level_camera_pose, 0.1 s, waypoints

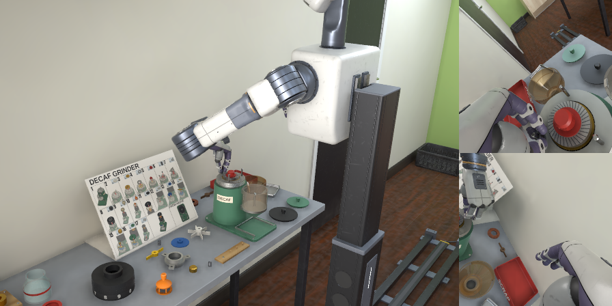R 200 566 1971, 0 100 0, -99 0 16, 96, tips 15 -12 123, 21 106 124, 4 106 125, -13 107 122, -28 104 102. L -8 748 1787, 0 100 0, -63 0 -77, 3, tips 15 -36 124, 23 -53 125, 6 -55 125, -10 -43 56, -22 -41 51. Base. Camera 961, 1 36 93, 100 -3 0
R550641743500600500401500516096t500500500i500500500m500500500r500500500l500500500 L498687697500600500437500423003t500500500i500500500m500500500r500500500l500500500 B500500500

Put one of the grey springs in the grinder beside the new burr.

R550641743499600501401499516096 L498688697501600500436500423000t499491497i500502500m500507497r500501500
